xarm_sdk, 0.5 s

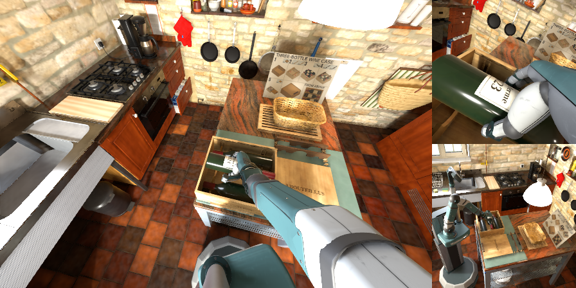R 107 502 1060, -24 27 -93, 50 86 12, 67, tips 15 6 124, 21 88 125, 4 88 126. Base. Head 75 55. Camera -41 244 1641, 15 55 -82, 97 -26 0
arm.set_servo_cartesian([107.0, 502.0, 1059.7, 172.5, -19.6, 152.5])
arm.set_gripper_position(593)
arm.move_thumb(15.4, 6.2, 124.3)
arm.move_index(20.8, 87.9, 125.3)
arm.move_middle(4.2, 88.4, 125.5)
base.move(0.0, 0.0, 0.0)
head.move(74.9, 55.1)

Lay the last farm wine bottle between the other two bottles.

arm.set_servo_cartesian([107.2, 501.4, 1017.5, 172.3, -19.7, 152.6])
arm.set_gripper_position(457)
arm.move_thumb(19.5, 42.4, 118.2)
arm.move_index(20.4, 66.9, 123.3)
arm.move_middle(4.2, 76.3, 123.1)
base.move(0.1, 0.0, 0.0)
head.move(74.7, 55.0)
